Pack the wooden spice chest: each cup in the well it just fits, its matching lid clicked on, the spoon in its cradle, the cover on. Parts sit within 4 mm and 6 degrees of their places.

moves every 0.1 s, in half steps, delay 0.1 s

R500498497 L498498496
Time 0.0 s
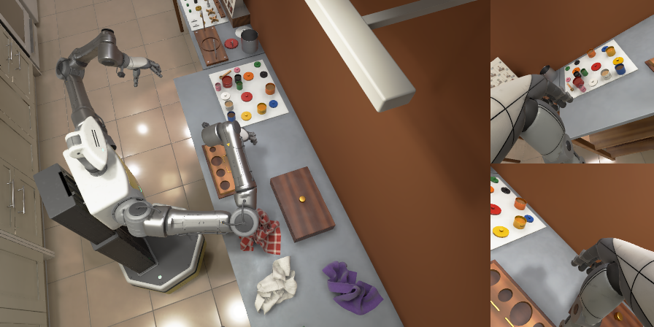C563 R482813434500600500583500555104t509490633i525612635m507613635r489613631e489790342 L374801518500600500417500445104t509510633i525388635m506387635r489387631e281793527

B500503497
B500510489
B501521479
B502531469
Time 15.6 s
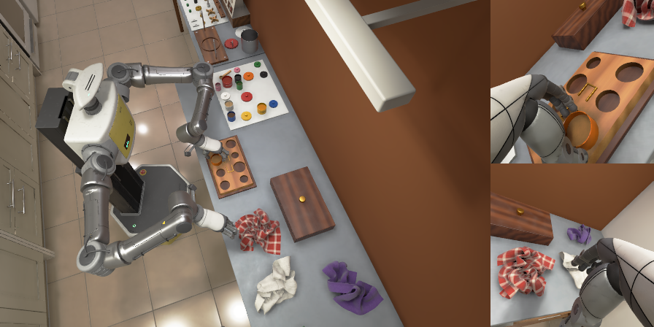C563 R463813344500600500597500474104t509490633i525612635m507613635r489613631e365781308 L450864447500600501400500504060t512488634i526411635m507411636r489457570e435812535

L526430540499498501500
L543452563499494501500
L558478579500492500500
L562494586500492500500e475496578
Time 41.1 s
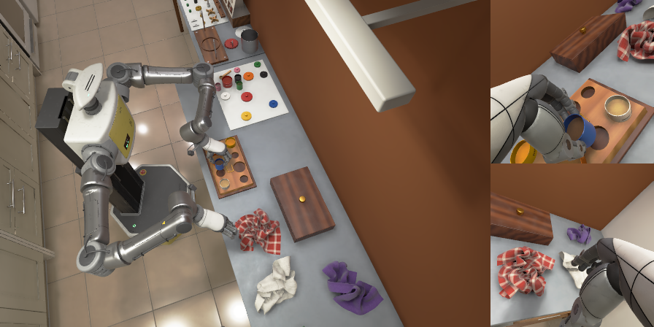C563 R463813344500600500597500474104t509490633i525612635m507613635r489613631e365781308 L456855434500599486400500505037t514477634i525424635m507424635r489454561e436809529

L497524500t500483496
Lt500483496
Lt500483497
L499498501t500483497i500507499
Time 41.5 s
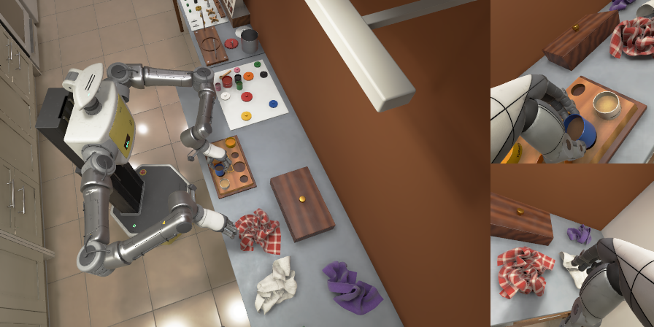C563 R463813344500600500597500474104t509490633i525612635m507613635r489613631e365781308 L455860431499599485400500506037t514477634i525424635m507424635r489454561e436812528

L499500501t500483497m500510497
L501506501503498500500t500483496
L504514501506498500500t500483496
L501512501504500498500t500483496
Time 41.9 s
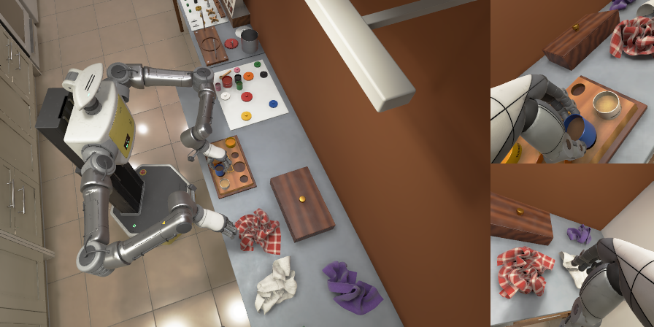C563 R463813344500600500597500474104t509490633i525612635m507613635r489613631e365781308 L456861431499599486400500505037t514477634i526425635m507424635r489454561e436812527

L497508503t500483496
L497504506t500483496
Lt500483497
L499502501508500500500t500483497
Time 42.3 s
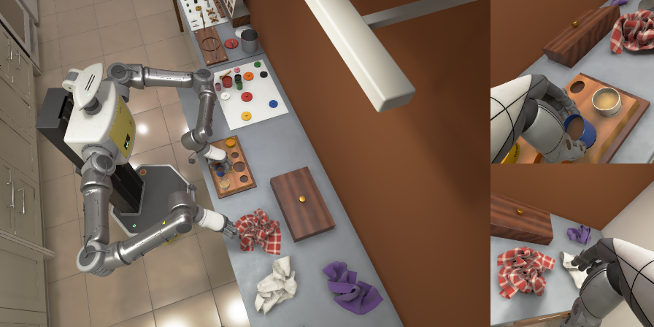C563 R463813344500600500597500474104t509490633i525612635m507613635r489613631e365781308 L456864431500599488400500505037t514477634i526425635m507424635r489454561e436813527

L498508496517500499500t500483497
L497510492518500498500t500483496e502498459
L497510492515500498500t500483496
L498508496508500500500t500483496
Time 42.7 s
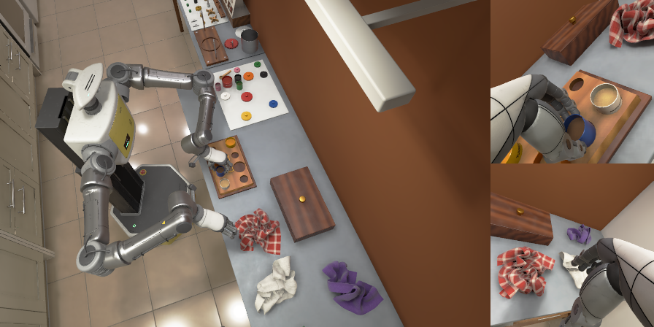C563 R463813344500600500597500474104t509490633i525612635m507613635r489613631e365781308 L456866431500600498400500505037t514477634i526425635m507424635r489454561e436812521

L497504500503500500500t500483496
Lt500483496
Lt500483496
L499500501t500483497
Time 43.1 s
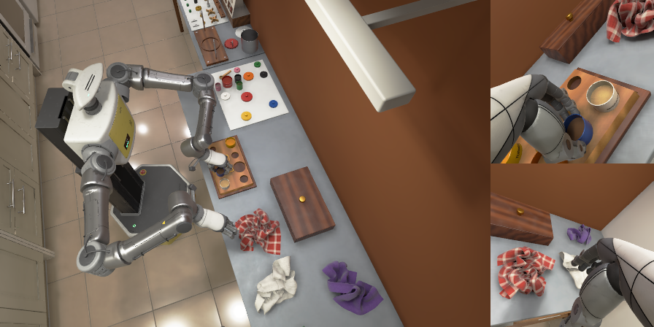C563 R463813344500600500597500474104t509490633i525612635m507613635r489613631e365781308 L456867430501600502400500505037t514477634i526425635m507424635r489454561e437812518

Lt500483497
Lt500487498i499505499m500507498
L499500501500498500500t500496499i500502499m500502499
Lt500500499i500499500m500499500
Lt500501500
Li500499500m500499500
Lt500501500i500499500m500499500
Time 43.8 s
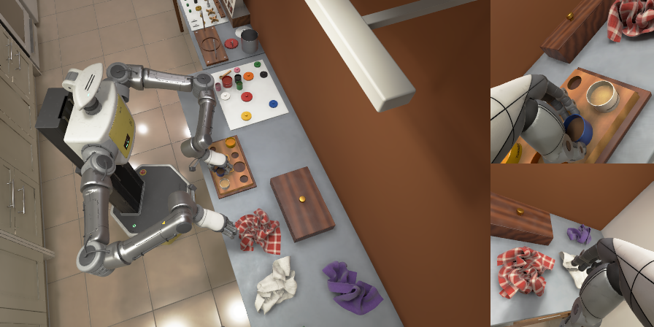C563 R463813344500600500597500474104t509490633i525612635m507613635r489613631e365781308 L456867430500600502400500504040t514479634i526424635m507422635r489454561e437812518

Lt500502500i500497500m500497500
Lt499506500i500493500m500493500r500501503
Lt499508500i500490500m500491500r500502506
Lt499509500i499488500m500489500r500503507
L497494503t499507500i499490500m500491500r500502507
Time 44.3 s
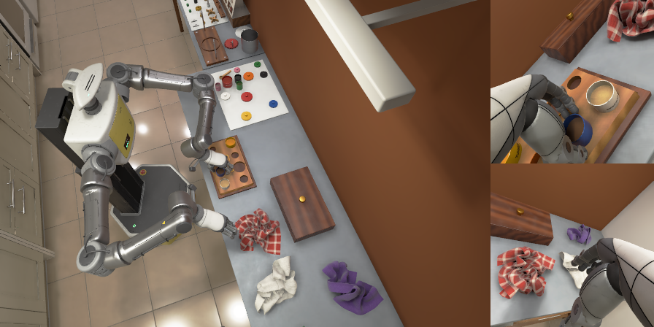C563 R463813344500600500597500474104t509490633i525612635m507613635r489613631e365781308 L456867430500600502400500504055t513486634i526415635m507414635r489455565e437812518

L497474503
L497452506r500500503
L500436524500498500500
L501430547500492500500r500500501
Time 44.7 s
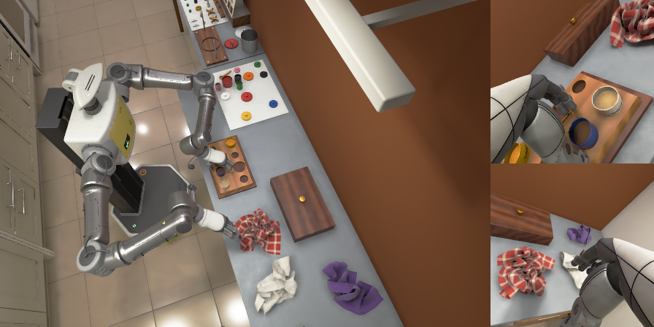C563 R463813344500600500597500474104t509490633i525612635m507613635r489613631e365781308 L456861431501600502400500504068t512491634i525407635m507407635r489457570e437809518

L499452575500482500500e502454551
L500478598500474500500e499444564
L502492607500470500500e495448574
L502496607501472501500e490474577
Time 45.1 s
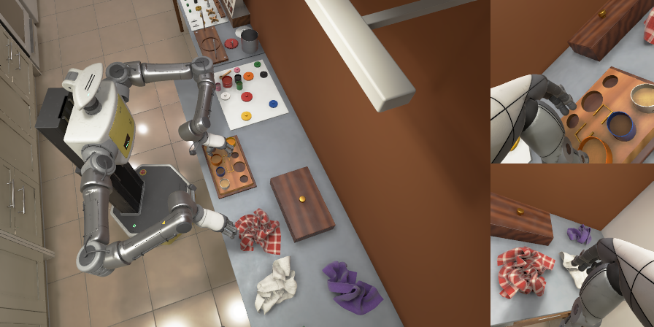C563 R463813344500600500597500474104t509490633i525612635m507613635r489613631e365781308 L457852448501600501401501489068t512491634i525407635m507407635r489457571e438798530

L501498609501472501500e485476576
Re507504501 L501500609501472501500e480466576
L502500610501472501500
L501500609501472501500
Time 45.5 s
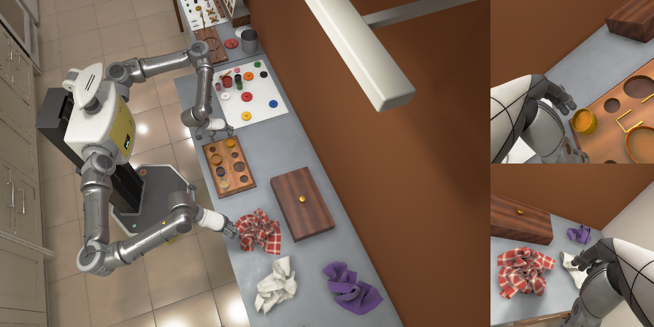C563 R463813344500600500597500474104t509490633i525612635m507613635r489613631e365781308 L457852471501600501405501469068t512491634i525407635m507407635r489457571e434791547

L501500609500472500500
L502500610500472500500
L502500607501472501500
L502500607501472501500
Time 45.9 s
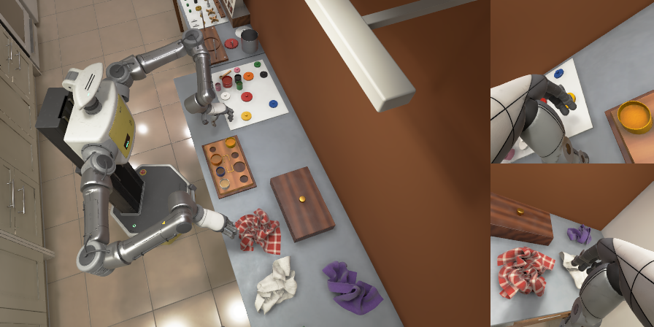C563 R463813344500600500597500474104t509490633i525612635m507613635r489613631e365781308 L458852495500600500414501450068t512491634i525407635m507407635r489457571e426789565

L502498607500472500500
L501500609500472500500
L501500606500472500500
L501498606500472500500
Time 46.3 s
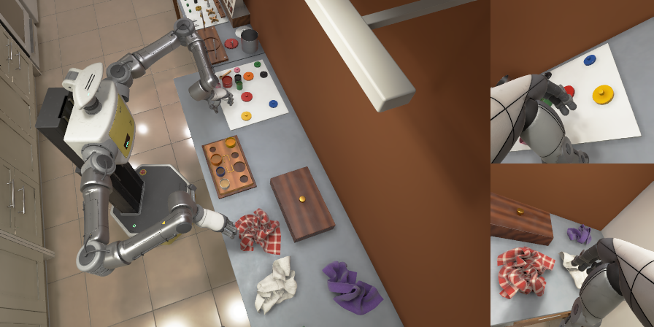C563 R463813344500600500597500474104t509490633i525612635m507613635r489613631e365781308 L458852518500600500426500432068t512491634i525407635m507407635r489457571e414787581

L502498607500474500500
L502500607501474501500
L502498607503472500500
L501498606501472499500
